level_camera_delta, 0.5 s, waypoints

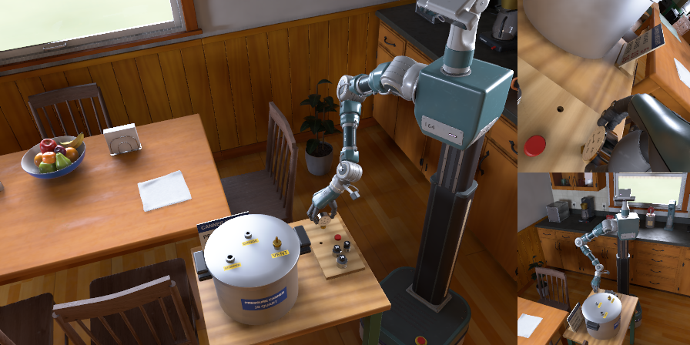R 138 1317 1303, 0 100 2, -97 0 -24, 52, tips 15 13 124, 24 78 126, 6 81 126, -10 41 66, -21 39 60. Base. Camera 2089, -6 63 77, 100 9 0

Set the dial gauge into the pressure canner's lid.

R493452493499500515478t502534492i499482496m500481496r500500495l501500496
